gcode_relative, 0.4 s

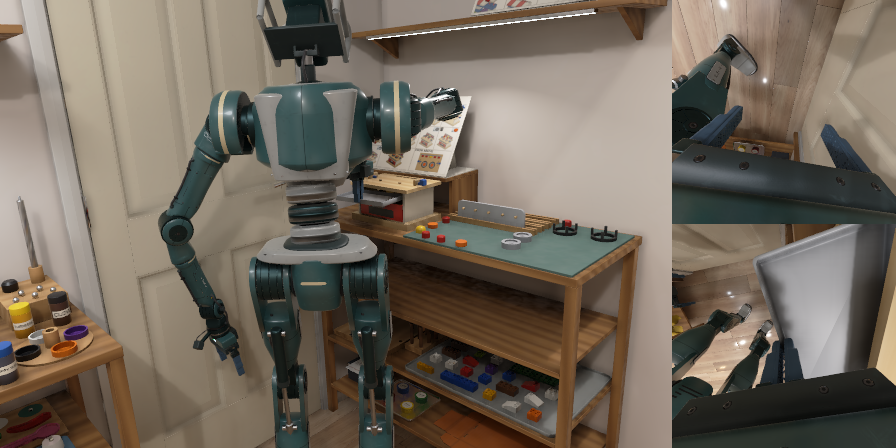R 395 -80 977, -1 1 -100, 79 -61 -2, 4. L 130 327 514, 14 -14 -98, 72 70 0, 110. Base. Camera -1325 -215 1387, 95 12 -28, 11 -99 -6

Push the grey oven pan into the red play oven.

T1 G91 G1 X30.3 Y-23.8 Z-4.2 A-1.4 B-1.8 C0.1 S0.5
M100 (base) -0.3 0.2 0.0
